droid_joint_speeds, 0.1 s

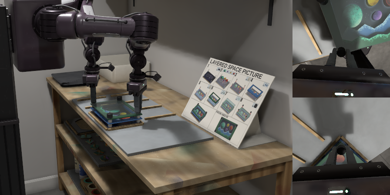R joints 89 32 -107 104 -73 -6 23, 429 -109 84, 0 0 -100, -66 -75 0, 24. L joints 104 27 -127 130 -58 -9 -16, 301 107 85, 0 0 -100, -38 -92 0, 24. Torso joints 786. Base. Camera -223 -1583 609, 41 87 -28, 91 -42 0

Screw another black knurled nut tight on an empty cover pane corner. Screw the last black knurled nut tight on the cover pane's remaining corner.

[-0.02, 0.01, 0.04, 0.00, -0.04, -0.01, 2.26, 1.00, 0.02, 0.00, 0.00, 0.01, 0.00, 0.01, -2.26, 1.00, -0.004, 0.000, 0.000, 0.00]
